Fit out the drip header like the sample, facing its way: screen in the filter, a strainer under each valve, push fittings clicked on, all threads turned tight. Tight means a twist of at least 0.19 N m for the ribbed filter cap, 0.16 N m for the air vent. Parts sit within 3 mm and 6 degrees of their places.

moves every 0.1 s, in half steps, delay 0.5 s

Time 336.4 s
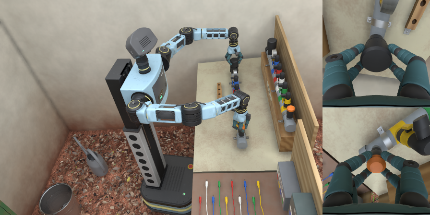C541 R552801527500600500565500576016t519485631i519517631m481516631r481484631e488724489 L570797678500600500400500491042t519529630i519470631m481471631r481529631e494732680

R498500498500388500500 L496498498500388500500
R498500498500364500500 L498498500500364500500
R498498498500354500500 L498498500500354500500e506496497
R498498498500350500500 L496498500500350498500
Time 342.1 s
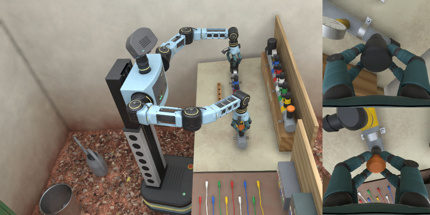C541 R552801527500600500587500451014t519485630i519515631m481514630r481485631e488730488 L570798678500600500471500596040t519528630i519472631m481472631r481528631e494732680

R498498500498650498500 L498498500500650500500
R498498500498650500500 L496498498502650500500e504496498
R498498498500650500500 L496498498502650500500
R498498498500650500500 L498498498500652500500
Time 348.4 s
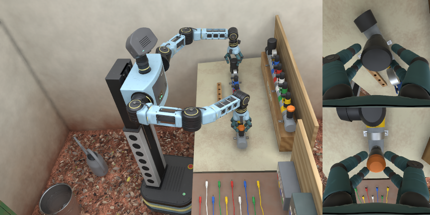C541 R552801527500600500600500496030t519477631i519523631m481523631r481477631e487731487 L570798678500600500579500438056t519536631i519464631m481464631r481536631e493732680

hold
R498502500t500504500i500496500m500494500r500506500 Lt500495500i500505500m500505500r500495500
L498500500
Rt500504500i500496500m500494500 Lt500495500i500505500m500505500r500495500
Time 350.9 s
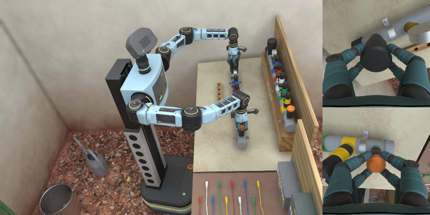C541 R552801527500600500487500401015t519485630i519516630m481513630r481485631e488730488 L570798678500600500443500418040t519527630i519471631m481472631r481528631e494732680

R498498498500662500500
R498498498500662498500
R498498498498660500500
R498498498498660500500
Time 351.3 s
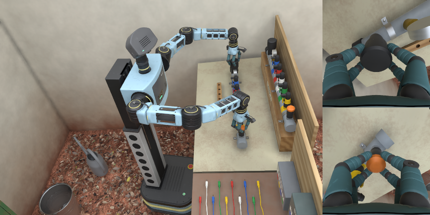C541 R552801527500600500415500448015t519485630i519516630m481513630r481485631e488729488 L570798678500600500440500420039t520527630i519471631m481473630r481528631e494732680

R498498498500662500500
R496498498500662500500
R496498498500662500500e503490506 Li501525492m501523493r501476493
R496498498500662500500
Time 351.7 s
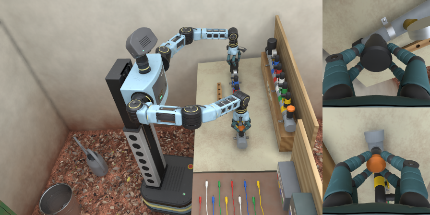C541 R552801527500600500406500533015t519485630i519516630m481513630r481485631e488728488 L570798678500600500440500420039t520527630i519471631m481473630r481528631e494732680

R496498498500662500500
R496498498500654500500i500478489
R496498498500612500500
R496498498500564500500 Li501525492m501523493r501476493
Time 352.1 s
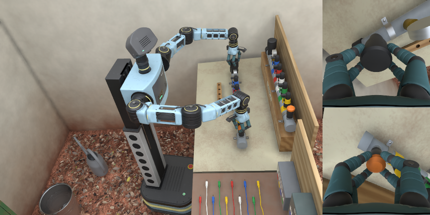C541 R552801527500600500466500594015t519485630i519516630m481513630r481485631e488727488 L570798678500600500440500420039t520527630i519471631m481473630r481528631e494732680

Li501525492m501523493r501476493
Rt499508498i500485494m500485494r500516494 Li501525492m501523493r501476493
Li501525492m501523493r501476493
Rt499508497i500484493 Li501525492m501523493r501476492
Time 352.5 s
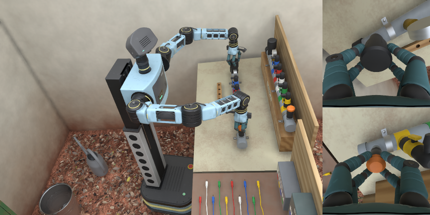C541 R552802527500600500550500587015t519485630i519516630m481513630r481485631e488726489 L570798678500600500440500420039t520527630i519471631m481473631r481528631e493732680

Li501526492m501523493r501476492
Li502526492m502523493r502476492
Li502526492m502523493r502476492
R494496497 Li502526492m502523493r502476492
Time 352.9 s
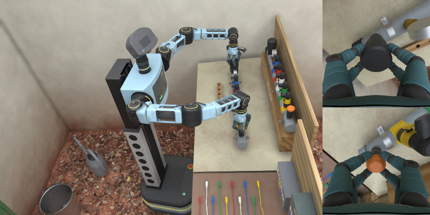C541 R552801527500600500565500576015t519485630i519516630m481514631r481485631e488725489 L570798678500600500440500420039t520527630i519471631m481473631r481528631e493732680

Li502526491m502523492r502476492
Ri500483492m500483492r500517492 Li502526492m502523493r502476492
Rt500510496i500480491m500481491r500520491 Li502525492m502523493r502476492
Rt500512495i500478489m500478490r500522490 Li502525492m502523493r502476492
Ri500477488m500477489r500523489 Li502526492m502523493r502476492
Rt499512495 Li502526492m502523493r502476492
Rt499506498i500488495m500488495r500512495 Li502526492m502523493r502476492
R494494499t500499500i500501500m500501500r500499500 Li502526492m502523493r502476492
Rt500498500i500502500m500502500r500498500 Li502526491m502523493r502476492
Rt500496500i500504500m500504500r500496500 Li502526491m502523493r502476492
Rt500494500i500505500m500507500r500493500 Li502526491m502523493r502476492
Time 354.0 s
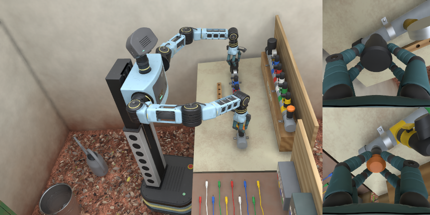C541 R552801527500600500565500576015t519485630i519516630m481514631r481485631e488725489 L570798678500600500440500420039t520527630i519471631m481473631r481528631e493732680

R496496500t499493501i500505500m500508500r500493500 Li502526491m502523493r502476492
R496498498500476500500t499496501i500503500m500507499r500495500 Li502526491m503523493r502476492
R498498498500434500500m500503500r500498500 Li503526491m503523493r503476492
R498500498500396500500m500500499 Li503526491m503523493r503476492
R498498498500372500500m500499500 Li503526491m503523493r503476492
R496498498500364500500 Li503526491m503523493r503476492
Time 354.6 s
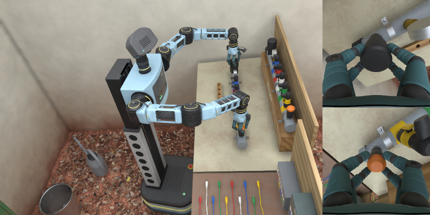C541 R552801527500600500565500576026t519480630i519521631m481520631r481480631e488725489 L570798678500600500440500420039t520527630i519471631m481473631r481528631e493732680

R496498498500360500500 Lt498486497i503526491m503523493r503476492
R496500498500358500500 Li503526491m503523493r503476492
R496500498502358500500 Li503526491m503523493r503476492
R498500498500358500500 Li503526491m503523492r503476492
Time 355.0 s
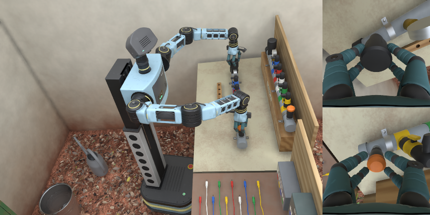C541 R552801527500600500534500594031t518477631i519523631m481524631r481477631e488725489 L570798678500600500440500420039t520527630i519471631m481473631r481528631e494732680

R498498498500358500500 Li503526491m503523492r503476492
R498498500500358500500 Li503526491m503523493r503476492
R496498500500358500500 Li503526491m503523493r503476492
R496500498500358500500 Li503526491m503523493r503476492
